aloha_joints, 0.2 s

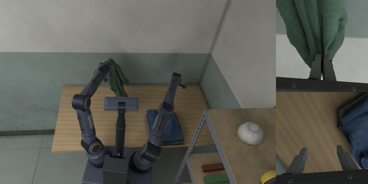R joints 8 70 -6 2 -15 95 -88, 708 -363 211, 15 -4 -99, -95 26 -15, 60. L joints -42 15 -33 83 -34 21 24, 645 184 504, 93 -4 -36, 5 100 0, 4. Torso joints 517. Base. Camera -762 -92 1603, 72 2 -70, 10 -99 8
[-0.736, 0.264, -0.568, 1.440, -0.586, 0.366, 0.416, 0.03, 0.133, 1.226, -0.107, 0.039, -0.255, 1.654, -1.538, 0.55, 0.517, 0.000, 0.000, 0.000]

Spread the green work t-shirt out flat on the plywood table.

[-0.742, 0.267, -0.572, 1.439, -0.592, 0.366, 0.424, 0.00, 0.138, 1.239, -0.107, 0.013, -0.255, 1.666, -1.544, 0.55, 0.517, -0.017, 0.046, 0.065]
